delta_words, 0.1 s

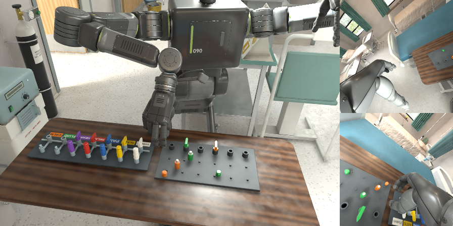R -17 511 602, 0 100 -1, -30 -1 -95, 32, tips 15 23 124, 24 70 125, 6 71 125, -10 40 66, -22 39 60. L 441 250 742, 0 100 0, -9 0 100, 96, tips 15 12 123, 21 -106 124, 4 -106 125, -13 -107 122, -28 -104 102. Base. Camera 1476, 0 57 82, 100 0 0

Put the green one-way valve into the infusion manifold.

R right 63 down 10 away 1 tipaway 0 open 1t500500500i500500500m500500500r500500500l500500500 L right 1 down 1 B500500500
